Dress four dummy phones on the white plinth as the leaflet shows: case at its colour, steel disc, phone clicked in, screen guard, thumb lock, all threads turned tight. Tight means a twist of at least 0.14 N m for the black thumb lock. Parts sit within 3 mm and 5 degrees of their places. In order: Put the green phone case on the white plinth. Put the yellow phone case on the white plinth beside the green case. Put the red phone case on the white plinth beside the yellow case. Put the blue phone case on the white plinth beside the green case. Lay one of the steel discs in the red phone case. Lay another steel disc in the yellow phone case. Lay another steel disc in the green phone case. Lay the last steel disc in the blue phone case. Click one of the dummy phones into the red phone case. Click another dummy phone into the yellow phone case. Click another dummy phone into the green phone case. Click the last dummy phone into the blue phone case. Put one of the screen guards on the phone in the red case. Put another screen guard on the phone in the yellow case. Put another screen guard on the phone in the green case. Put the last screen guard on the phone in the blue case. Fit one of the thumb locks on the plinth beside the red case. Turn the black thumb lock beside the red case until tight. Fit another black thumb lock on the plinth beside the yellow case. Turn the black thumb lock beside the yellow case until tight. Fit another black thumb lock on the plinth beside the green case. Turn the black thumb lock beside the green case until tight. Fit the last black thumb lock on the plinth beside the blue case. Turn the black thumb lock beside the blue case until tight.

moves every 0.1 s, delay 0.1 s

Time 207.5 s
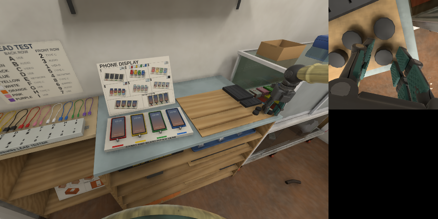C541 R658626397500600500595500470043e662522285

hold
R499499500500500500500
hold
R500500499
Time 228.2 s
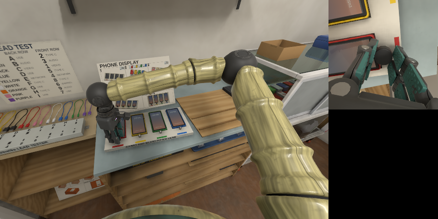C541 R445621344500600499478499402030e564545358

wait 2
R500500500500522500500e500496499
R500500500500544500500
R500500500500552500500e498485496
R500500500500552500500e497486496
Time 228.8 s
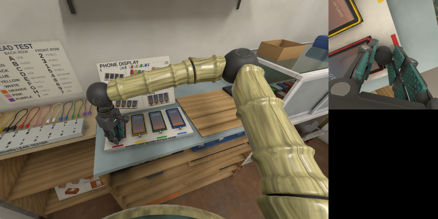C541 R445621344499600499440499420030e563541357

R500500500500552500500e496484495
R500500499500553500500e497484495
R500500499500553500500
R500500499500552500500e495482494
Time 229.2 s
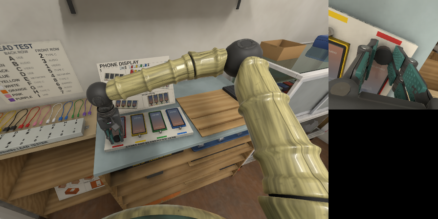C541 R445621344499600499401499485030e562533355

R499500499500552500500e495483494
R499500499500552500500e494482493
R499500499500552500500e493480492
R499500499500552500500e492479491
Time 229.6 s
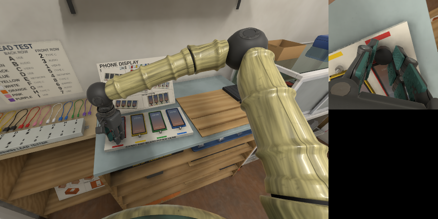C541 R445621344499600499419500559030e560525352

R499500500500553500500e491478490
R499500500500554499500e490477489
R499500500500555499500e489476488
R499500500500555500500e489475487
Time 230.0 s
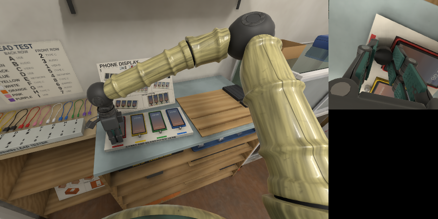C541 R445621344500600499486501599030e556515347

R499500500501555500500e487474485
R499500500500555500500
R499500500500555500500e484472481
R499500500501555499500e482472480
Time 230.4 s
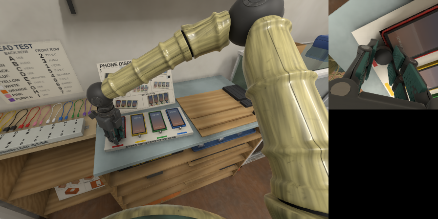C541 R445621344499600499564501577030e551504340

R499500500500554500500
R499499500500555500500e478471476
R499499500501555499500e476471474
R499499500501555499500
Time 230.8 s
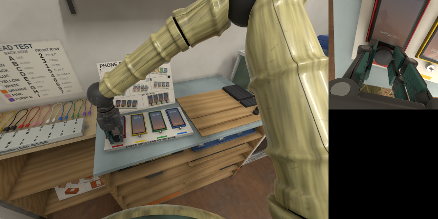C541 R445621344499600499600501506030e542492331

R499499500500555500500e472473470
R499499500500555500500e471475469
R499499500500554499500e470477468
R499499500501554499500e468479466
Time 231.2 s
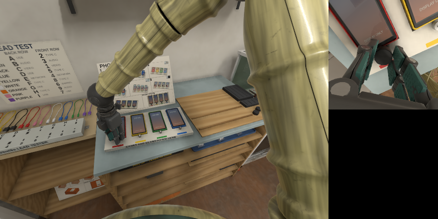C541 R445621344499600499572500431030e530482318

R499499500501544499500
R499499500500524499500
hold
hold
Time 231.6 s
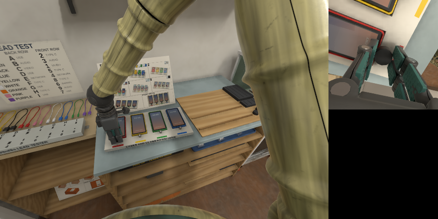C541 R445621344500600499529499404030e523477310

R499499500500499500511
hold
hold
hold
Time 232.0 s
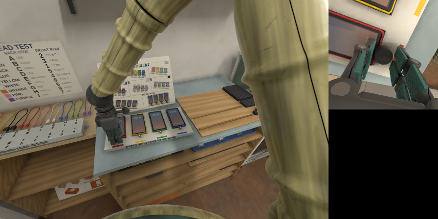C541 R445621344500600499529499404041e523477310

R500500499500497500500
R500500499500479500500e513507514
R500500500500458500500
R501500501500447500500e531520533
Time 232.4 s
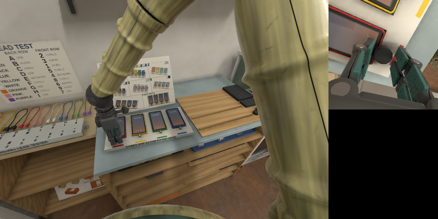C541 R445621344500600499549500413041e529480316

R501500500500446500500
R500500500500445500500e530526532
R500500500500445500500
R500501500500446500500e525528529
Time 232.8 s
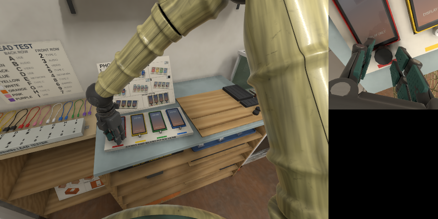C541 R445621344500600500597500476041e541491329

R500501500500446500500
R500501500500445500500e521530525
R500500500500445500500
R500500500500445500500e517529520
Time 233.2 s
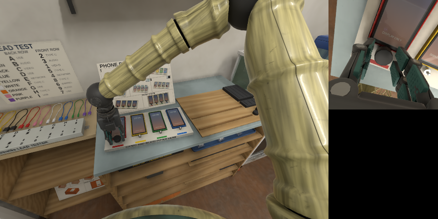C541 R445621344499600500584501555041e550503340

R499500499500445500500e515529519
R500500500500446499500e513528517
R500500500500445499500
R500500500500445500500e510525513
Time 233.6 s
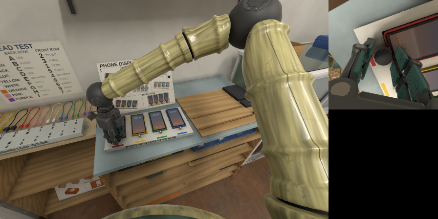C541 R445621344500600500517500599041e556515347

R500500499500445500500e510526513
R500501499500446500500
R500501500500447500500e507522510
R499500500500448500500e507524510
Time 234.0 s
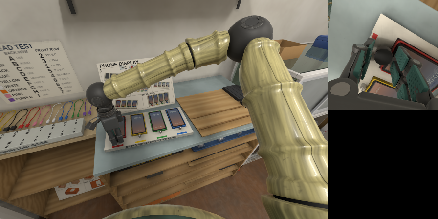C541 R445621344500600500440500580041e560525352

R500500500500448500500
R500500500500448499500e504519507
R499500499500448500500
R500501500500448500500e504519506
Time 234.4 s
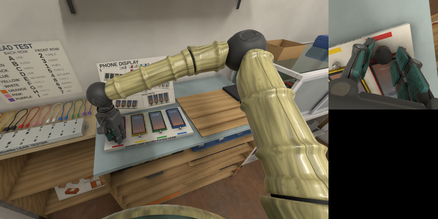C541 R445621344500600500401500514041e562533355

R501500500500448500500e504519506
R500500500500447500500
R499500500500447500500e503516505
R500500500500448499500e502517505
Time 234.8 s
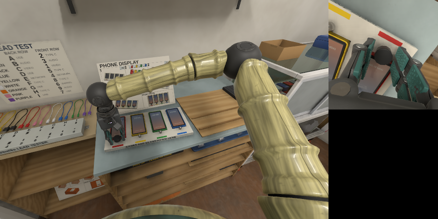C541 R445621344499600500420499440041e563541357

R500500500500448499500
R500500499500455500500e501510502
R500500499500476500500
R500500500500493500500
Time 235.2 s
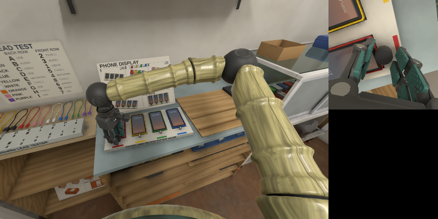C541 R445621344500600500476500403041e564545358

hold
hold
R500500500500500500484
hold
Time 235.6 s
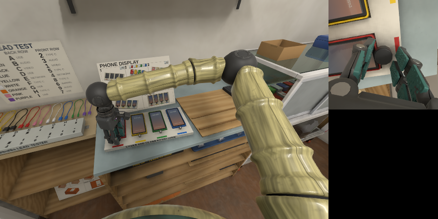C541 R445621344500600500478500402041e564545358

hold
hold
hold
hold
R500500500500522500500e498496499
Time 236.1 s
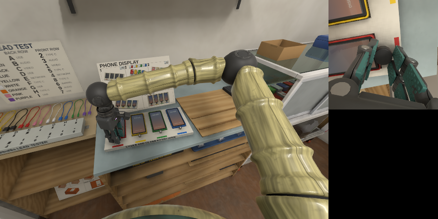C541 R445621344500600500478500402030e564545358

R500500500500543500500e499491498
R500500500500550500500
R500500500500551500500e498485496
R500500500500552500500e498487496
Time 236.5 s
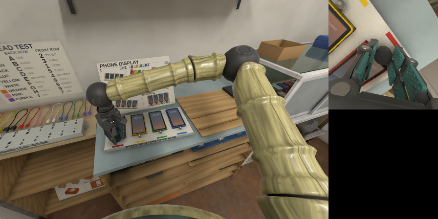C541 R445621344500600499421500439030e563540357

R500500500500553500500e499486496
R500500500500553500500
R500500500501554500500e496481494
R499500500501554500500
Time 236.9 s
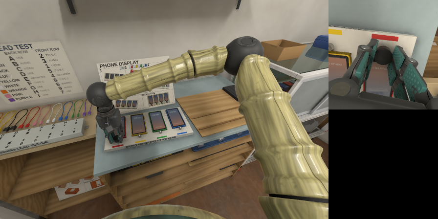C541 R445621344500600499401500514030e562533355

R499500500500553500500e495482493
R499500500500553500500e495482493
R499500500501554500500e494480492
R499500500501554500500
